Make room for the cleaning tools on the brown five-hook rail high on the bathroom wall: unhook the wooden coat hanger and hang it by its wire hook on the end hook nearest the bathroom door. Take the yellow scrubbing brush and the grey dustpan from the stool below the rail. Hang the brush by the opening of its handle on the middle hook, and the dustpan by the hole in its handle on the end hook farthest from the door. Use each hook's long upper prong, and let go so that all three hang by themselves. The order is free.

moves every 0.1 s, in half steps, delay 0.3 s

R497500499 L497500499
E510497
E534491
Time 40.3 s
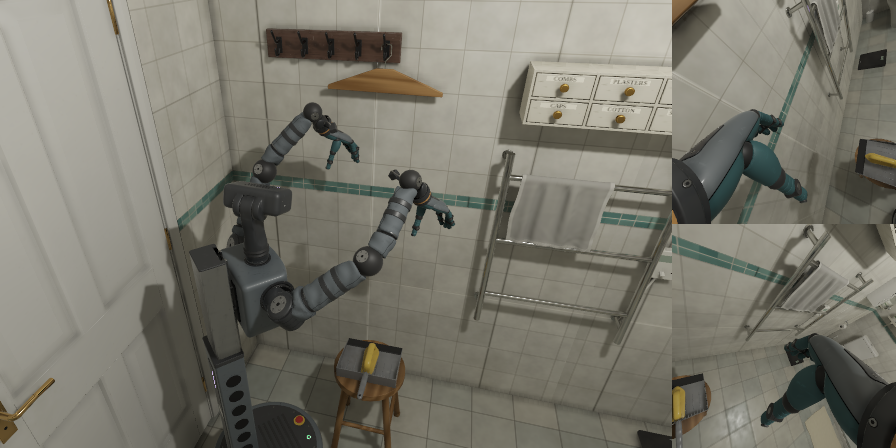C532 R576687544500600500587500550096t515488623i521606624m504606625r487607622l472604602e523679488 L509661612500600500413500450096t515512623i521394624m504394625r487393622l472396602e441659591

E567482
E598473
E617467
E620466
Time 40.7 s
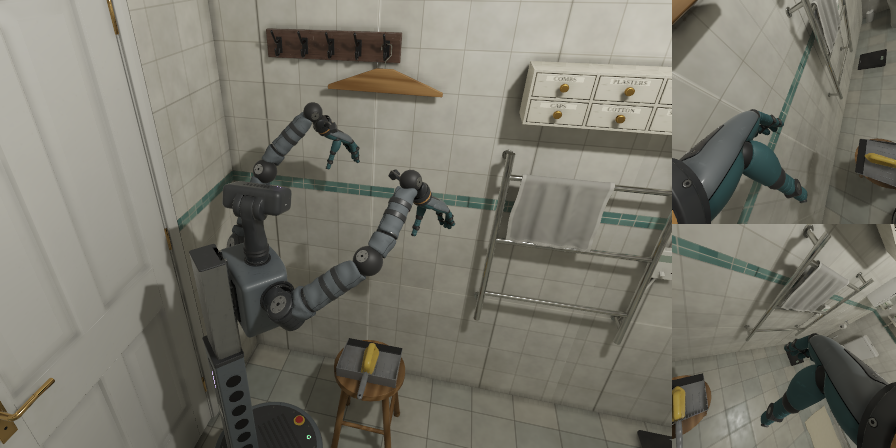C532 R576687544500600500587500550096t515488623i521606624m504606625r487607622l472604602e523679489 L509661612500600500413500450096t515512623i521394624m504394625r487393622l472396602e442659591

E607470
R496500497 E579478
hold
hold
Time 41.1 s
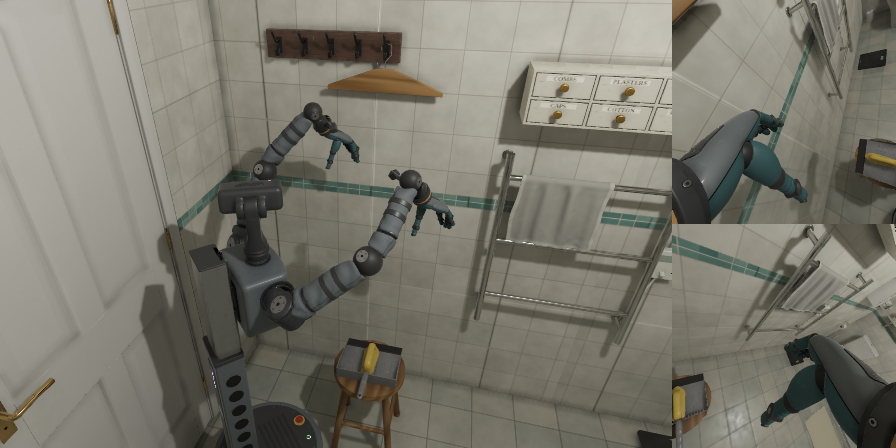C532 R576687544500600500587500550096t515488623i521606624m504606625r487607622l472604602e523678489 L509661612500600500413500450096t515512623i521394624m504394625r487393622l472396602e442659591

hold
hold
hold
hold
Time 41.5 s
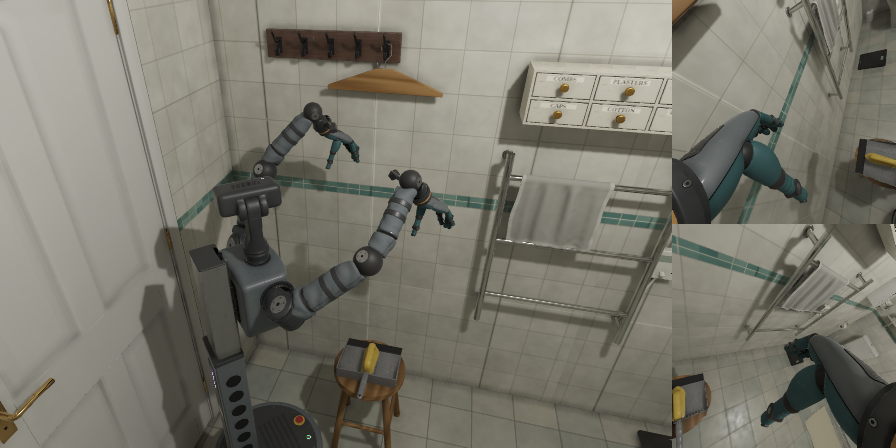C532 R576687544500600500587500550096t515488623i521606624m504606625r487607622l472604602e523679489 L509661612500600500413500450096t515512623i521394624m504394625r487393622l472396602e442659591

hold
Rt502501500i500502499
Rt527518502i501506497m500506499r500502499
Rt554548492i503523487m500519496r499511496l498503498
Rt557576473i505533478m500534487r497525488l495508495
Rt526589455i505533474m500534484r496529483l491514489
Rt490573458i503522480m501527482r497520487l490516486
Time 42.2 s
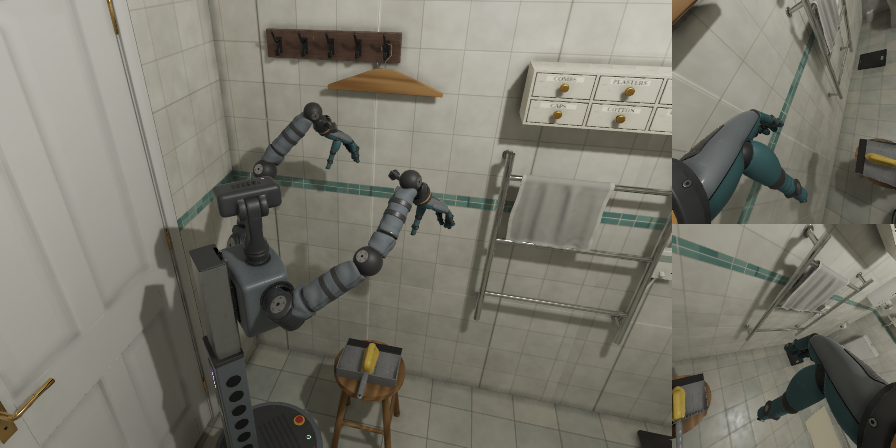C532 R576687544500600500587500550092t542504625i522610622m504614624r487610620l472605602e523679489 L509661612500600500413500450096t515512623i521394624m504394625r487393622l472396602e442659591

Ri501509490r498510492l493510490
Rt489514490i500502497r499505495l497505494
Rt494504499i499487509m500494504r499501499
Rt500498502i498465513m500472515r501486508l501496503
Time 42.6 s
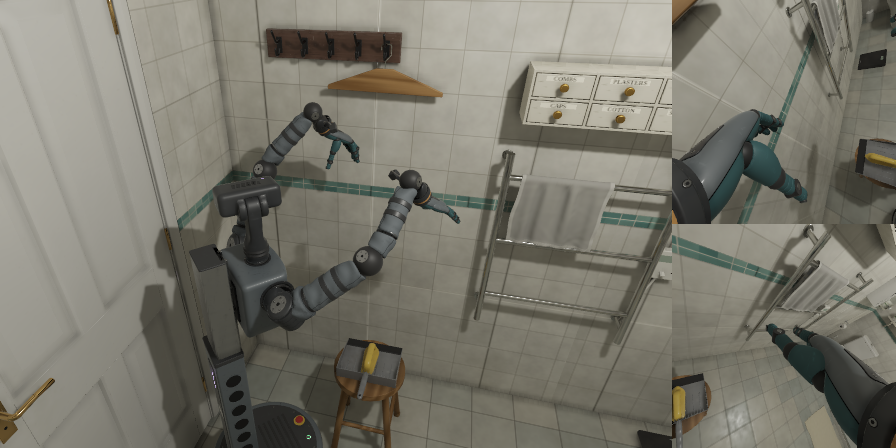C532 R576687544500600500587500550033t564598577i526642599m505651605r483638604l462619590e523679489 L509661612500600500413500450096t515512623i521394624m504394625r487393622l472396602e442659591

Rt502496504i497448505m500447513r503461513l503477511
Rt502496503i498455495m500445502r503448505l506459507
Rt502497503i499476493m500464495r503455494l506456496
Rt503499500
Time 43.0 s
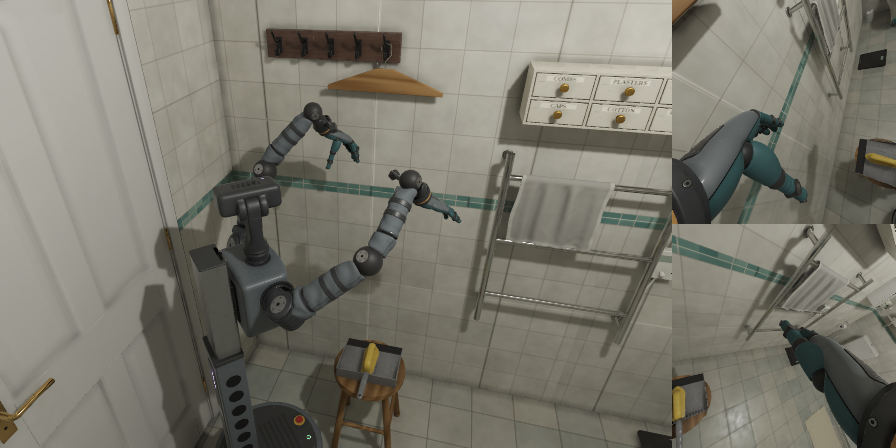C532 R576687544500600500587500550000t561599577i524606614m505623619r484623612l462613596e523679489 L509661612500600500413500450096t515512623i521394624m504394625r487393622l472396602e442659591

Rt504498500i500497498m500494496
Rt501499500l500497498
R496502498t500499501 L496504498
R496512498m500499500e500514504 L496514498e504514502
